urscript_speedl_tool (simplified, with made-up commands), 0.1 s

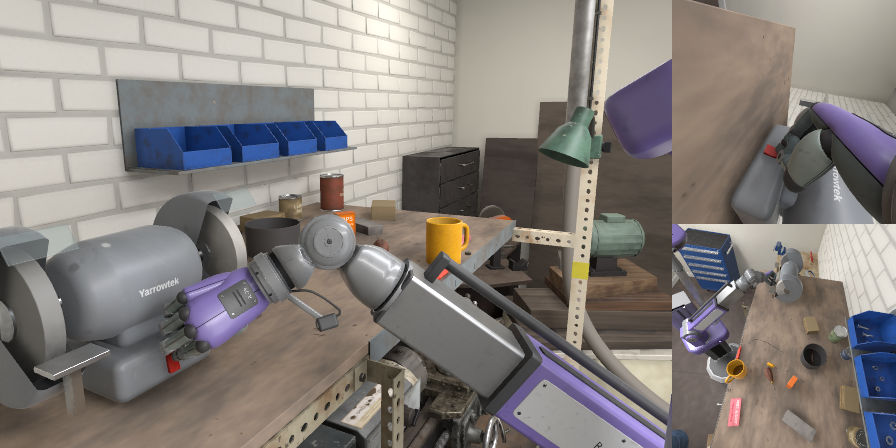R -201 293 594, -73 59 35, -44 0 -90, 0, tips 21 44 80, 18 49 119, 6 37 86, -8 31 78, -20 32 71. Camera 1725, 0 22 98, 100 2 0

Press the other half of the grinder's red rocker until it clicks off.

speedl(in_tool([-0.004, -0.005, 0.007, 0.00, 0.00, 0.00]), a=5)
rq_move(255)
set_thumb([0.000, 0.000, 0.000])
set_index([-0.004, -0.012, -0.007])
set_middle([0.000, 0.000, 0.000])
set_ring([0.000, 0.000, 0.000])
set_little([0.000, 0.000, 0.000])
